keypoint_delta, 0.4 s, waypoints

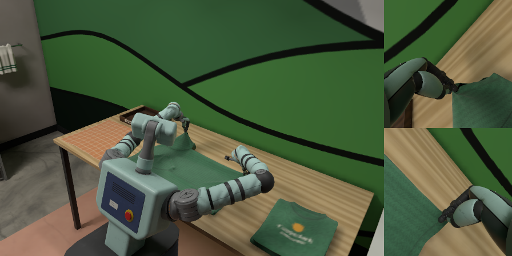R 315 958 1356, 2 100 2, 62 -3 78, 0, tips 8 41 101, 16 28 99, 2 44 107. L -13 894 1714, 2 100 3, -63 4 -78, 0, tips 10 -42 101, 17 -35 103, 3 -41 104. Base. Camera 1020, 1 45 89, 100 -3 0

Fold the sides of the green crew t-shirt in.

R488488486499501499499501499t509529481i498489492m502482490 L470475463500499499500500499t508472481i497519486m501512494 B500500500
